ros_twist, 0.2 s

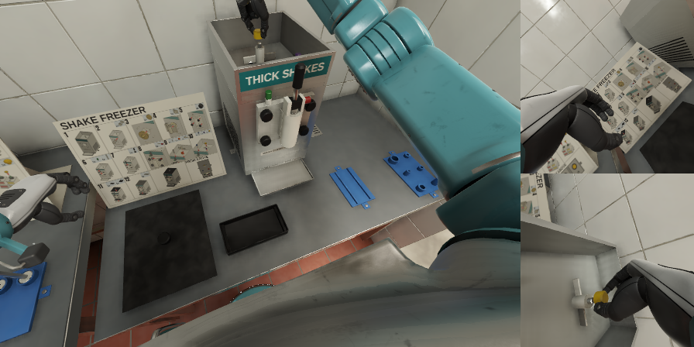R 725 -238 1131, 17 -30 -94, 86 50 0, 10, tips 16 30 124, 16 65 125, 7 45 63. L 449 277 969, 31 -5 -95, -94 16 -31, 36, tips 16 -21 124, 24 -72 125, 6 -72 125. Base. Camera 138 -25 1344, 53 -20 -82, -35 -94 0

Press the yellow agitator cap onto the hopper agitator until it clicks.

right_twist: {linear: {x: 0.000, y: 0.000, z: 0.000}, angular: {x: 0.00, y: 0.00, z: 0.00}}
right_gripper: {position: 0.000}
right_thumb: {thumb_x: 0.000, thumb_y: 0.000, thumb_z: 0.000}
right_index: {index_x: 0.000, index_y: 0.000, index_z: 0.000}
right_middle: {middle_x: 0.000, middle_y: 0.000, middle_z: 0.000}
left_twist: {linear: {x: 0.000, y: 0.000, z: 0.000}, angular: {x: 0.00, y: 0.00, z: 0.00}}
left_gripper: {position: 0.036}
left_thumb: {thumb_x: 0.000, thumb_y: 0.000, thumb_z: 0.000}
left_index: {index_x: 0.000, index_y: 0.000, index_z: 0.000}
left_middle: {middle_x: 0.000, middle_y: 0.000, middle_z: 0.000}
cmd_vel: {linear: {x: 0.000, y: 0.000}, angular: {z: 0.00}}
